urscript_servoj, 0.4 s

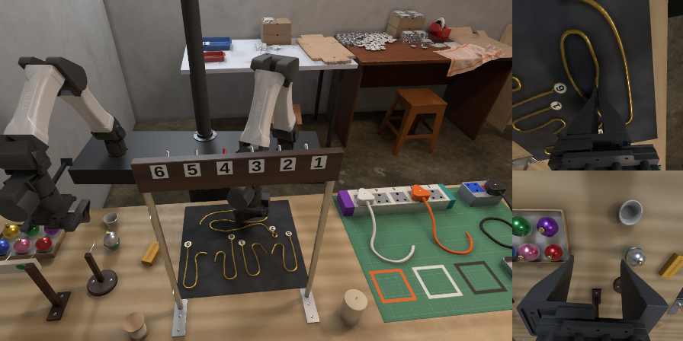R joints 0 28 91 61 90 0, 400 -300 99, -1 0 -100, -1 100 0, 75. L joints 23 21 125 35 90 105, 331 139 12, 0 1 -100, -99 15 0, 3. Camera 979 185 734, -78 1 -63, 1 100 1
servoj([0.0000, 0.4899, 1.5954, 1.0690, 1.5706, -0.0070]) # right
rq_move(0) # right
servoj([0.4055, 0.3650, 2.1749, 0.6063, 1.5780, 1.8296]) # left
rq_move(246) # left

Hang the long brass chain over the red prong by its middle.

servoj([0.4229, 0.2486, 2.1510, 0.7270, 1.5957, 1.8430]) # left
rq_move(253) # left
